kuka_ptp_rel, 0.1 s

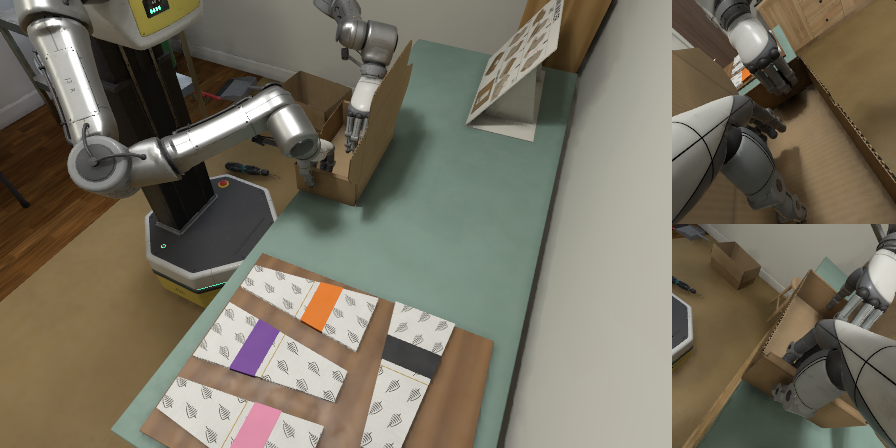R joints 38 40 -40 103 77 -77 -41, 583 -136 845, 1 -6 -100, -4 100 -6, 3, tips 17 42 132, 26 60 134, 6 61 133, -11 61 131. L joints 47 35 -50 100 73 -65 -23, 616 48 864, 0 0 -100, -15 99 0, 96, tips 10 4 134, 25 -108 136, 7 -108 136, -11 -109 132. Torso joints 752. Base. Camera 947 -753 1525, -28 58 -76, 90 44 0

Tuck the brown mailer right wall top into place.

R: GRIP(0.0)
R: SET_thumb({thumb_x 0.0, thumb_y 0.0, thumb_z -1.0})
L: PTP_REL {A1 2.21, A2 -1.28, A3 -0.05, A4 -1.21, A5 0.79, A6 -1.24, A7 0.45}
L: GRIP(83.9)
L: SET_thumb({thumb_x 0.0, thumb_y -3.4, thumb_z -0.4})
L: SET_index({index_x 0.0, index_y 3.6, index_z 0.1})
L: SET_middle({middle_x -0.1, middle_y 3.2, middle_z -0.4})
L: SET_ring({ring_x 0.0, ring_y 3.1, ring_z 0.0})
